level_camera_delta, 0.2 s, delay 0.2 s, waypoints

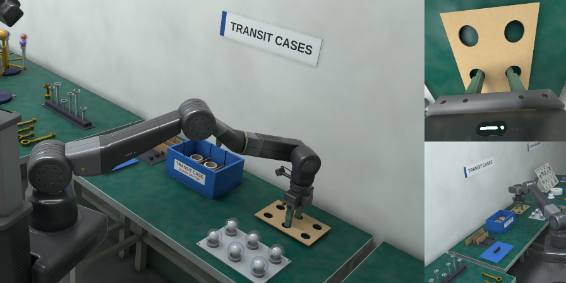R 367 914 1337, 0 100 0, 66 0 75, 47. Base. Camera 1729, 5 44 90, 99 -11 0

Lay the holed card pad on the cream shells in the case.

R500470500501501500495 B500500500
